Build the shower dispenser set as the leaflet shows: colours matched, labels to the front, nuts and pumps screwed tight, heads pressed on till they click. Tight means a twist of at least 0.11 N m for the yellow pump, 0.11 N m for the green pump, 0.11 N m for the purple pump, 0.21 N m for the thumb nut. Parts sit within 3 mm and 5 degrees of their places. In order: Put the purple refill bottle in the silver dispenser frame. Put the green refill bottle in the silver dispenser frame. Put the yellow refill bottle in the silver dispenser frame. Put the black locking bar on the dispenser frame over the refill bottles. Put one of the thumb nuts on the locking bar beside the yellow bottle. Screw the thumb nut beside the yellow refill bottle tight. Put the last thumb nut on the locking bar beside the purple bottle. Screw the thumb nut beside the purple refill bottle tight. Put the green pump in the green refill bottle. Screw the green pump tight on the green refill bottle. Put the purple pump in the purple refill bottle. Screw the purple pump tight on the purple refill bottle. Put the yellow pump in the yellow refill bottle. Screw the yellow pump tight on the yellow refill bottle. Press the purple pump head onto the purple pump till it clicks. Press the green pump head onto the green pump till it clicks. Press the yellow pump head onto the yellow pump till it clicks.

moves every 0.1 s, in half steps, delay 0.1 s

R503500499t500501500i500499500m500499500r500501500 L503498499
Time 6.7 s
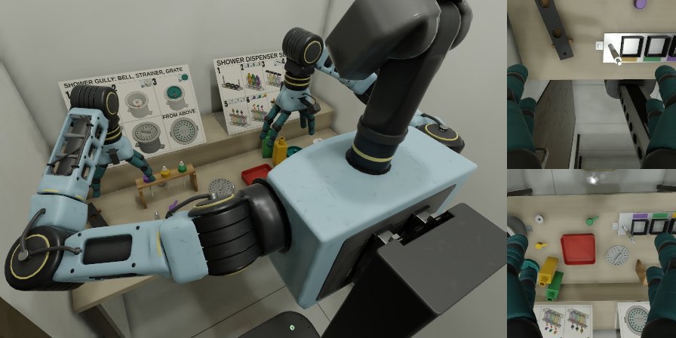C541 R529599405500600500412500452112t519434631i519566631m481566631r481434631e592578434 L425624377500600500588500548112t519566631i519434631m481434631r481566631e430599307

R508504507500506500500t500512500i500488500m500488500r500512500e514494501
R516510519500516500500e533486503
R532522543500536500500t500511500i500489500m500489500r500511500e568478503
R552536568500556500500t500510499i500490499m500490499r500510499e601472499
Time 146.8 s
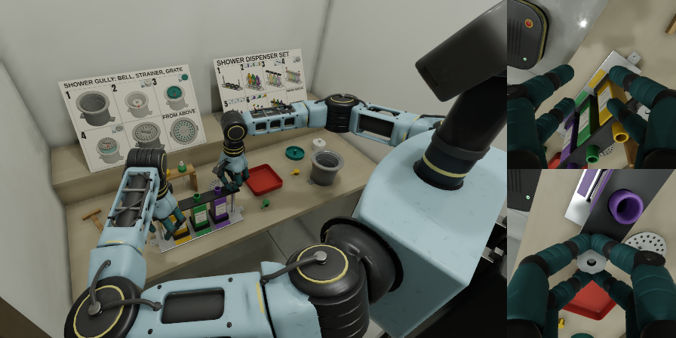C541 R493655410501600500421501561000t519494631i519505631m481507630r481494630e568592423 L451649360500600500410500543031t518523631i519476631m481475631r481524631e463597284

R504496501500666500500e501506498
R504496501499668502500
R504498500502668501500
R504498500502666501500e498502499
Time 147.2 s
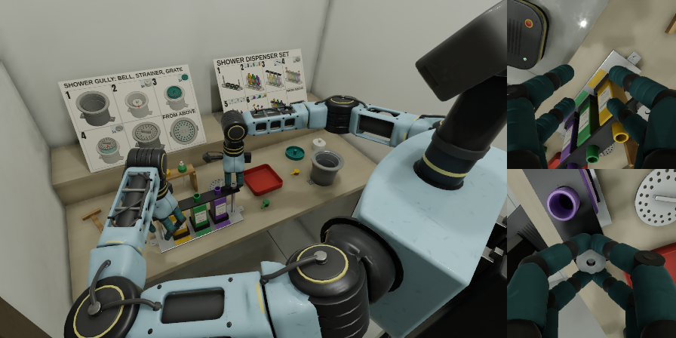C541 R493655410500600499486501599000t519494631i519505631m481506630r481494630e569593423 L451649360500600500410500543031t518523631i519476631m481475631r481524631e463597284

R504496500500666500500
R504496501500658500500
R504496501500618500500
R504496501500570500500
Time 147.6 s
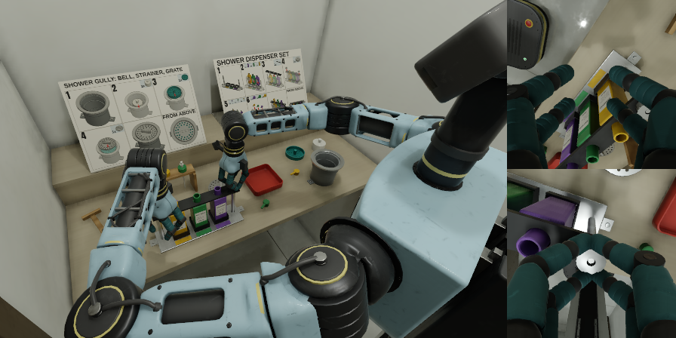C541 R493655410500600499574500567000t519494631i519505631m481506630r481494630e569594423 L451649360500600500410500543031t518523631i519476631m481475631r481524631e463597284

hold
hold
hold
hold
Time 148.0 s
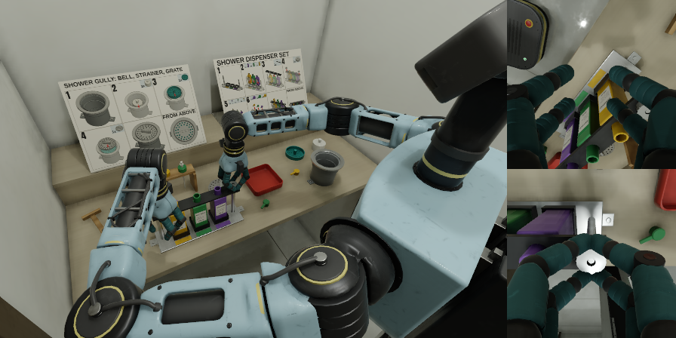C541 R493655410500600499586500550000t519494631i519505631m481506630r481494630e569595423 L451649360500600500410500543031t518523631i519476631m481475631r481524631e463597284

hold
R504494501502492501500t499504498i500493496m500493497r500506497
R504494501500450500500t499497499i500502499m500501499r500498499
R504494501500402500500t499492500i500508500m500507500r500492500
R504496501500364500500i500509501m500508501r500492501e496488499
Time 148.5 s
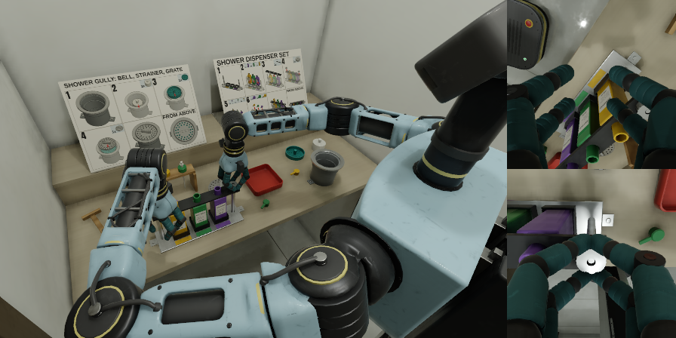C541 R493655410500600500584500555000t519493631i519506631m481507630r481493630e569595423 L451649360500600500410500543031t518523631i519476631m481475631r481524631e463597284

R503496499500344500500t500493501i500509501m500508501r500493501
R503498499500336500500t500497501i500505501r500495501
R503500499499334502500t500499500i500502500m500502500r500499500
R503500499499334502500e497488501
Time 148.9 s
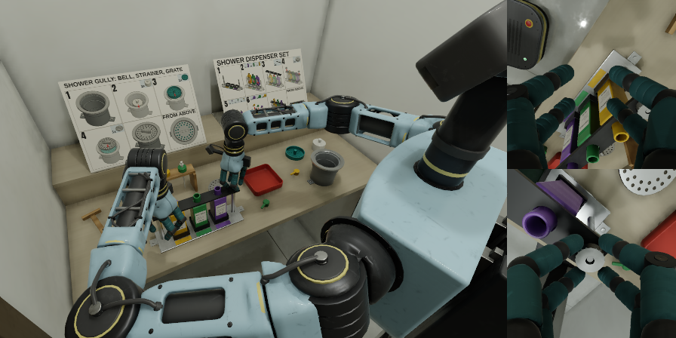C541 R493655410500600500523500597014t518485631i519515631m481515631r481485631e569593423 L451649360500600500410500543031t518523631i519476631m481475631r481524631e463597284

R504500500500334500500t500501500i500499500m500499500
R504498500500334500500r500501500
R504498500500334500500
R503498499500334500500
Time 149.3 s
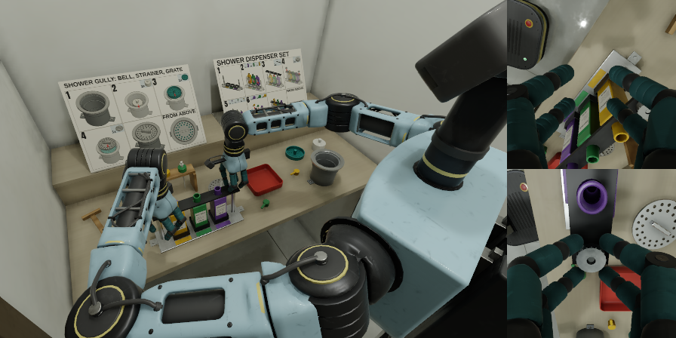C541 R493655410500600500449500586014t518485631i519515631m481515631r481485631e569592423 L451649360500600500410500543031t518523631i519476631m481475631r481524631e463597284

R504500501500334500500e494492498
R502498501500334500500
R504498501500332500500
R503498499500332500500
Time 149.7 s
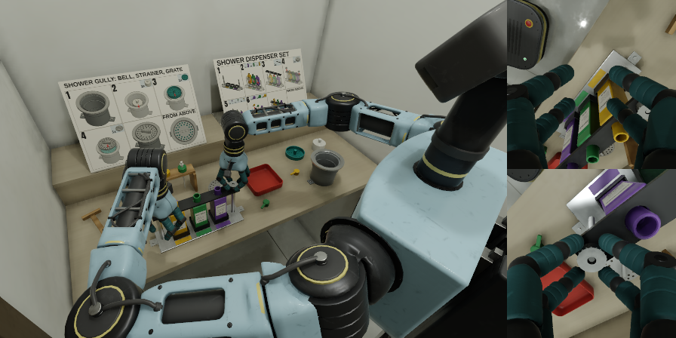C541 R493655410500600500401500515013t518486631i519514631m481515631r481485631e568591423 L451649360500600500410500543031t518523631i519476631m481475631r481524631e463597284

R504498500500332500500e494492498
R504498500500334500500
R504498500500334500500
R503498499500334500500
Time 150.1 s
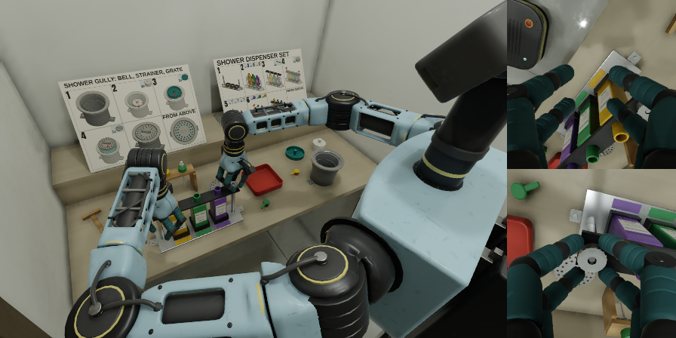C541 R493655410500600500427500432013t518486631i519514631m481515631r481485631e568590423 L451649360500600500410500543031t518523631i519476631m481475631r481524631e463597284

R503500499500334500500
R503500499500334500500e497494497
R504500500502334501500
R504498500502334501500
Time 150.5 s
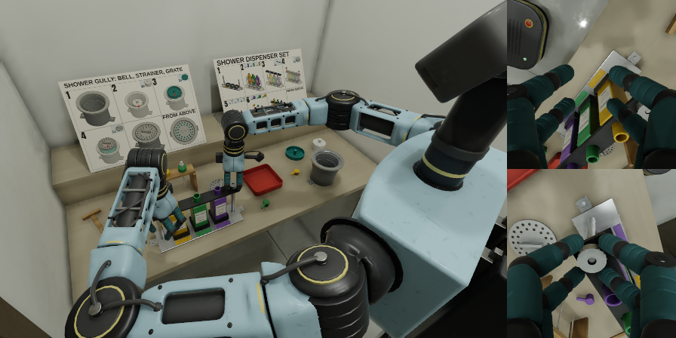C541 R493655410500600500517500401013t518486631i519514631m481515631r481485631e568590423 L451649360500600500410500543031t518523631i519476631m481475631r481524631e463597284

R504498500502332501500
R504498501500332500500e494494498
R502498501500340500500
R502498501500382500500
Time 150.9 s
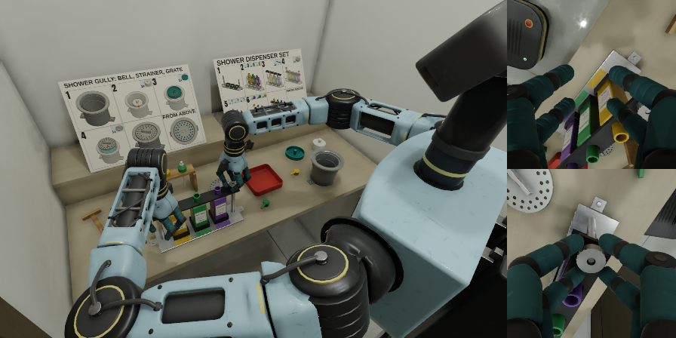C541 R493655410500600500581500442013t518486631i519514631m481515631r481485631e568589423 L451649360500600500410500543031t518523631i519476631m481475631r481524631e463597284

hold
hold
R504500500
hold
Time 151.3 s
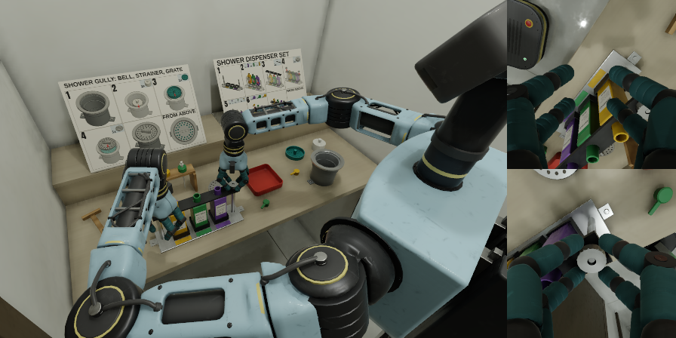C541 R493655410500600500600500499013t518486631i519514631m481515631r481485631e568589423 L451649360500600500410500543031t518523631i519476631m481475631r481524631e463597284

hold
Rt500505500i500494500m500495500r500505500
hold
Rt500506500i500494500m500495500r500505500
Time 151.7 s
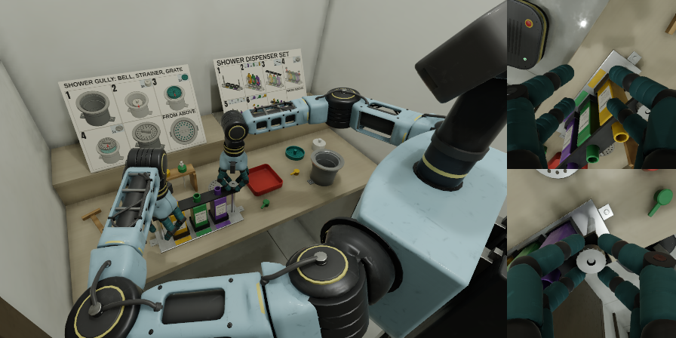C541 R493655410500600500600500500008t518488631i519512631m481513631r481487631e568589423 L451649360500600500410500543031t518523631i519476631m481475631r481524631e463597284

Rt500506500i500494500m500495500r500505500
R504498500500508500500t500506500i500495500m500499500r500500499
R504498500500548500500t500503499i500495498m500495498r500505498
R504498500500596500500t500504496i500491495m500490495r500510495
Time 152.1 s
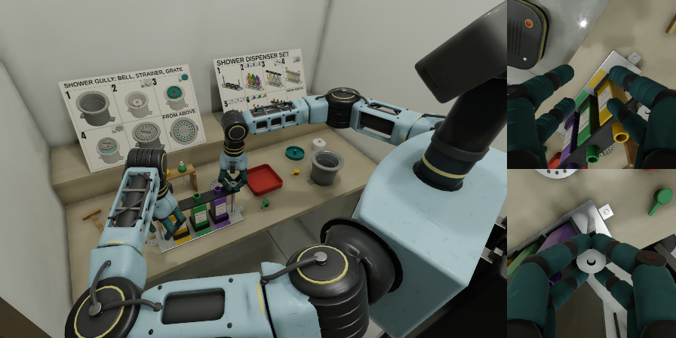C541 R493655410500600500600500498000t518493632i519507632m481510632r481489632e568589423 L451649360500600500410500543031t518523631i519476631m481475631r481524631e463597284

R503498499500636500500t500506496i500490494m500488494r500512495e497500497
R502498501499656502500t500507496i500490494m500489495r500512495 Le499494504
R504496501500662500500i500490495m500489495r500511495
R504496500500664500500t500507497i500489495r500511495
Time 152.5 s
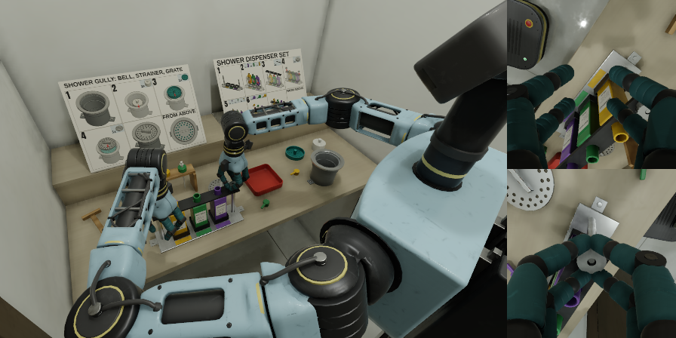C541 R493655410500600500583500444000t519493630i519505630m481507630r481493630e568589423 L451649360500600500410500543031t518523631i519476631m481475631r481524631e463597284

R504496500500666500500
R504496500500666500500
R504496501500666500500e495502496
R504498500500666500500
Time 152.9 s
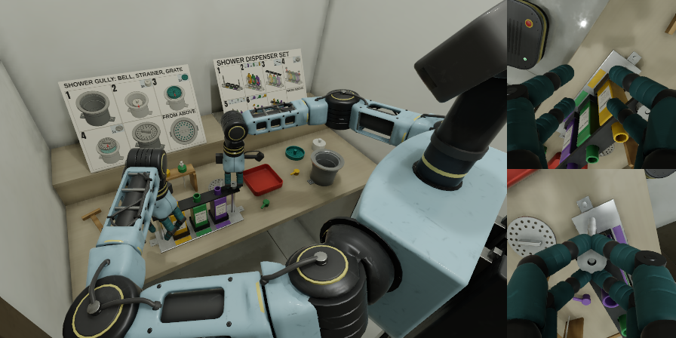C541 R493655410500600500499500400000t519494630i519506630m481507630r481493630e568590423 L451649360500600500410500543031t518523631i519476631m481475631r481524631e463596284

R504496500500668500500
R504498500500668500500
R504496501500668500500
R504496501500666500500e497504497
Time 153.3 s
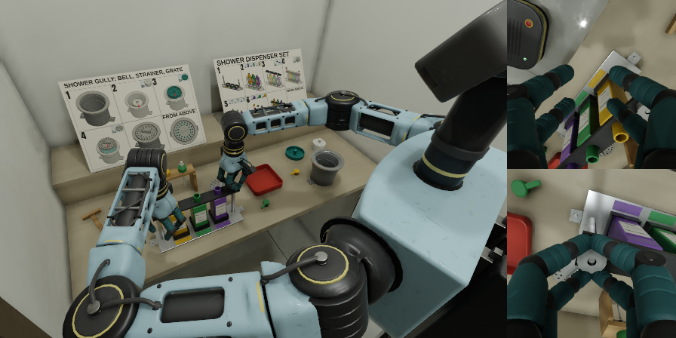C541 R493655410501600500422500437000t519494630i519506630m481507630r481493630e568590423 L451649360500600500410500543031t518523631i519476631m481475631r481524631e463596284

R504496501500666500500
R504496501500666500500
R504498501500666500500e501506498
R504498501502666501500
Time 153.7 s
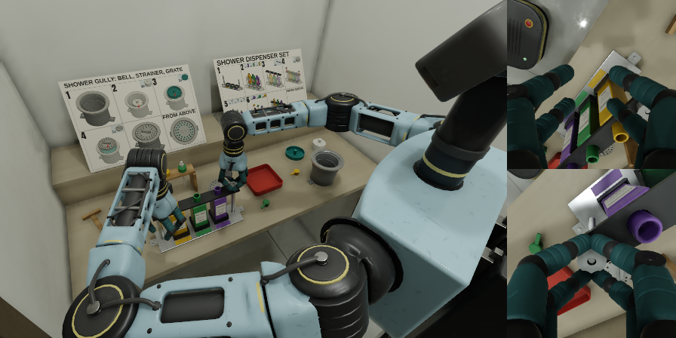C541 R493655410501600500402501521000t519494630i519506630m481506630r481493630e568592423 L451649360500600500410500543031t518523631i519476631m481475631r481524631e463596284

R504496501502666501500
R504496501502668501500e498500499
R504496501500668500500
R504496500500666500500
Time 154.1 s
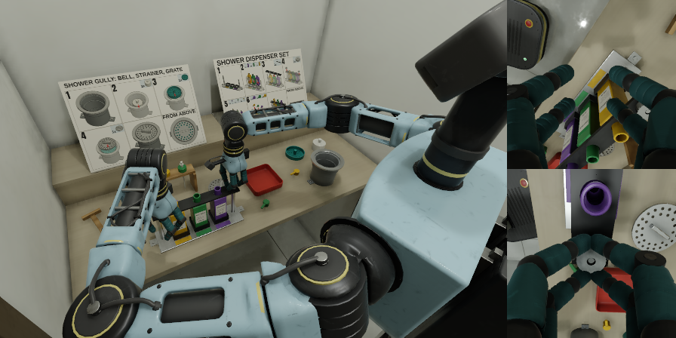C541 R493655410501600500454501589000t519494630i519505630m481506630r481493630e568593423 L451649360500600500410500543031t518523631i519476631m481475631r481524631e463596284

R504496500500666500500
R504496500502660501500
R504496500502634501500e501504498
R504496500502602501500
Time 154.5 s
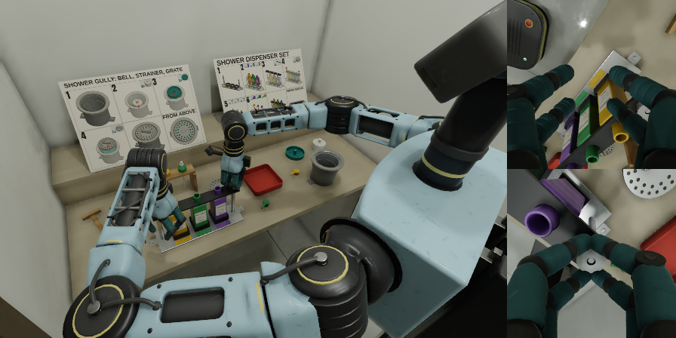C541 R493655410500600499538500592000t519493630i519505630m481506630r481493630e569594423 L451649360500600500410500543031t518523631i519476631m481475631r481524631e463596284

R504496500500576500500
R504496501500564500500
R504496501500558500500
R504496501500554500500
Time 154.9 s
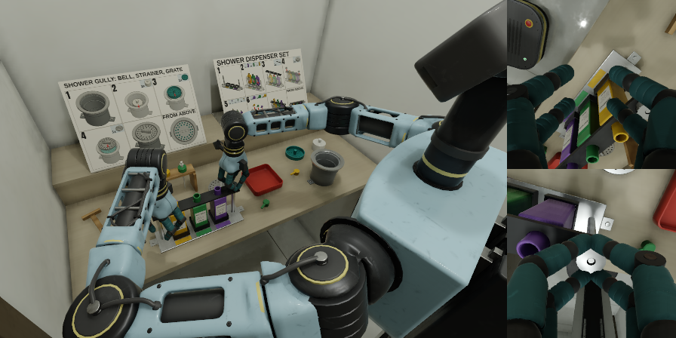C541 R493655410500600500571500570000t519494630i519505630m481506630r481493630e569594423 L451649360500600500410500543031t518523631i519476631m481475631r481524631e463596284

R504496501500538500500
hold
hold
hold
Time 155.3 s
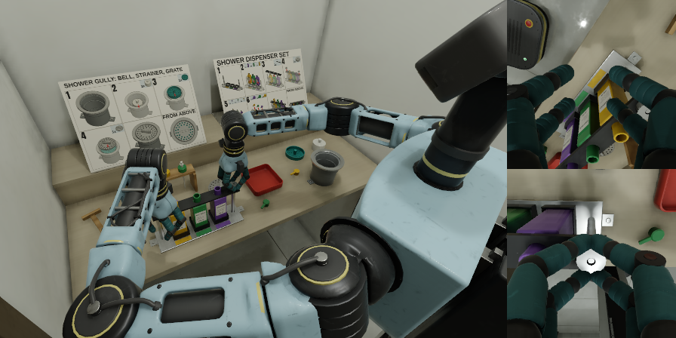C541 R493655410500600500586500551000t519494630i519505630m481506630r481493630e569595422 L451649360500600500410500543031t518523631i519476631m481475631r481524631e463596284

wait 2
Rt500506497i500491495m500491496r500509496
R504494500500492500500t500500499i500498498m500498499r500503498
R504494500499454502500t500494500i500506500m500506500r500495500
R504494500499408502500t500492501i500509501m500508501r500493501e497488501
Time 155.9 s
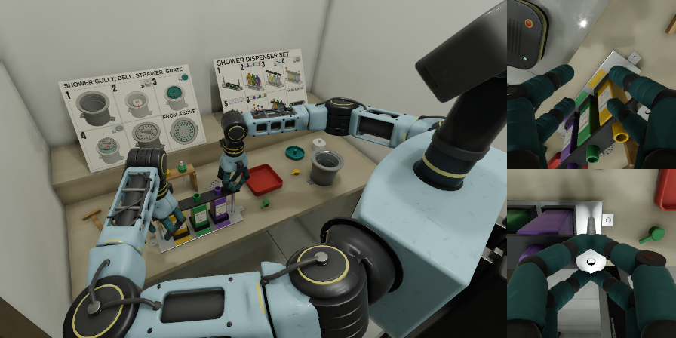C541 R493655410500600500586500551000t519493630i519506630m481506630r481493630e569595422 L451649360500600500410500543031t518523631i519476631m481475631r481524631e463596284

R504496501499370502500i500509501m500509501r500493501
R504498501502352501500i500508501m500508502r500494501
R503500499500344500500i500503500m500503500r500498500
R503500499500342500500i500500499e494490498
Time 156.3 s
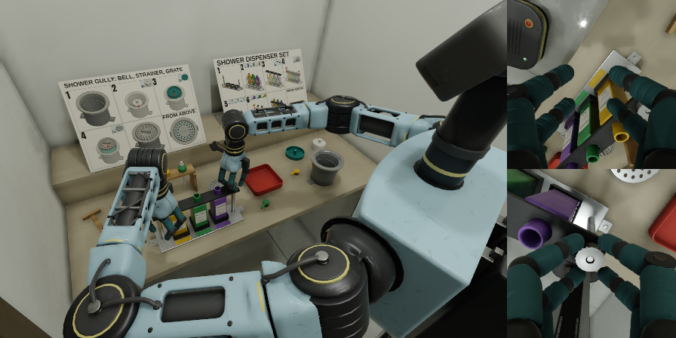C541 R493655410500600500546500589013t519486631i519515631m481515631r481485631e569594423 L451649360500600500410500543031t518523631i519476631m481475631r481524631e463596284

R503498499500342500500i500499500m500499500r500501500
R504498500500342500500i500499500
R504498500500340500500
R504498500500340500500
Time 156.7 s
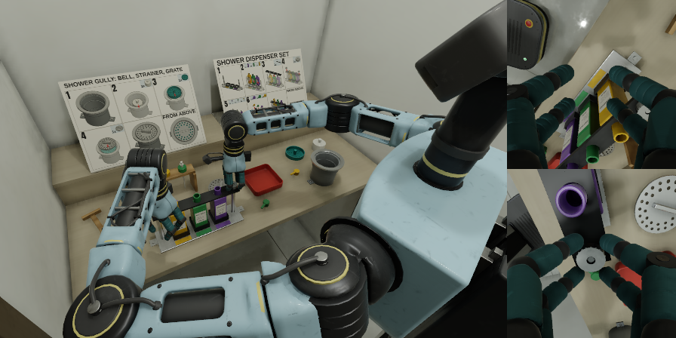C541 R493655410500600500464500593014t519485631i519515631m481515631r481485631e569592423 L451649360500600500410500543031t518523631i519476631m481475631r481524631e463596284

R502498501500340500500e497494497
R502500501500342500500
R502500501500342500500
R504500500500342500500e498494499
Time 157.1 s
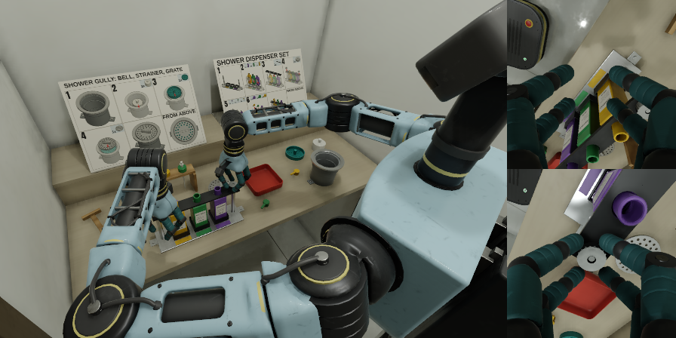C541 R493655410500600500410500544013t519485631i519515631m481515631r481485631e568592423 L451649360500600500410500543031t518523631i519476631m481475631r481524631e463596284

R504498500500342500500
R504498500500340500500
R503498499500340500500e494492498
R503500499500340500500
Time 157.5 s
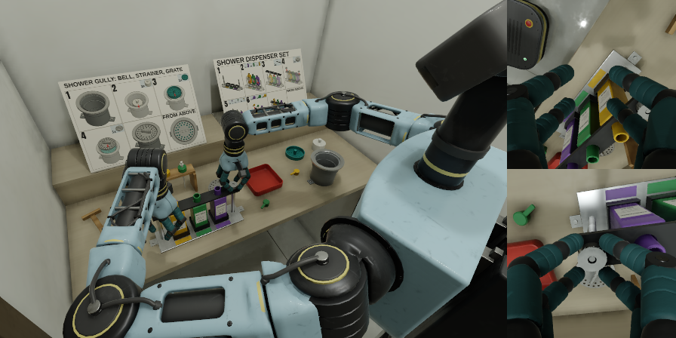C541 R493655410500600500412500453013t519485631i519515631m481515631r481485631e568591423 L451649360500600500410500543031t518523631i519476631m481475631r481524631e463596284

R503498499500342500500
R504498501500342500500
R504498500500342500500e494492498
R504500500500342500500
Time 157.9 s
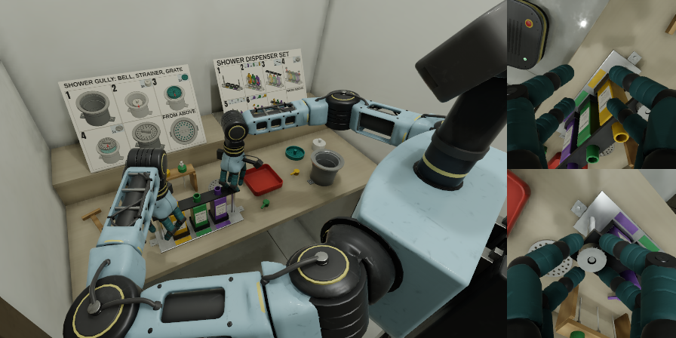C541 R493655410500600500467500406013t519485631i519515631m481515631r481485631e568590423 L451649360500600500410500543031t518523631i519476631m481475631r481524631e463596284

R503500499500340500500
R503500499502348501500
R504498501502388501500
R504498500502434501500
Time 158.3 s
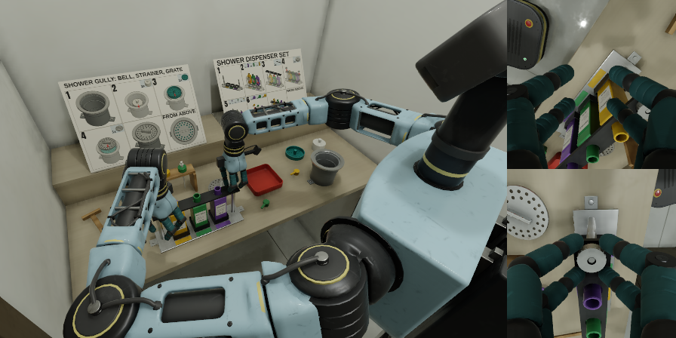C541 R493655410500600500557500418013t519485631i519515631m481515631r481485631e568589423 L451649360500600500410500543031t518523631i519476631m481475631r481524631e463596284

hold
R504500500500490500500
hold
hold
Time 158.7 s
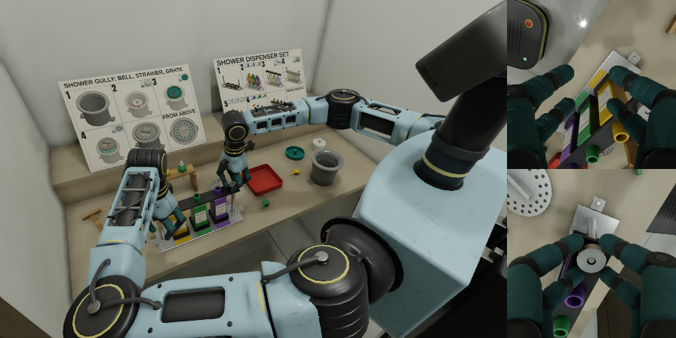C541 R493655410500600501578501437013t519485631i519515631m481515631r481485631e568589423 L451649360500600500410500543031t518523631i519476631m481475631r481524631e463596284

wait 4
R506498502
hold
hold
R504498500
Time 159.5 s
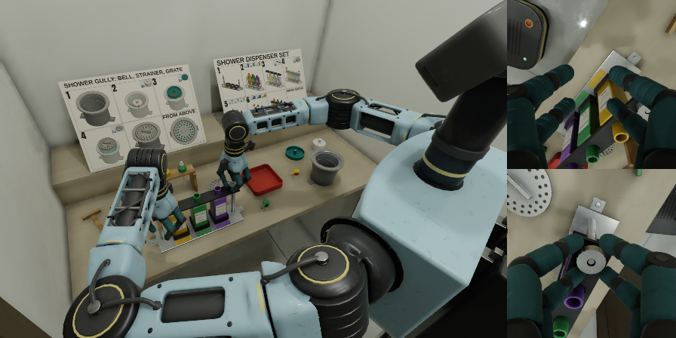C541 R493655410500600500578500438013t519485631i519515631m481515631r481485631e569590423 L451649360500600500410500543031t518523631i519476631m481475631r481524631e463596284

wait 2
R501498498t500505500i500495500m500495500r500506500
hold
R501500496t500505500i500495500m500495500
Rt500505500i500495500m500494500r500506500
R503500499t500505500i500495500m500494500r500506500
